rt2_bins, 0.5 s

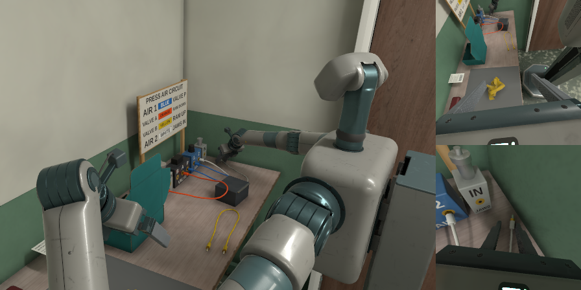R 814 -691 818, 58 -28 -77, -43 -90 0, 40. L 367 386 1186, 16 -62 -77, -97 -26 0, 128. Base. Camera -88 813 1649, 48 -78 -39, -84 -54 5

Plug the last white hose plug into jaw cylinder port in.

0 130 130 128 128 127 128 255 128 128 128 128 128 128 0 128 128 128
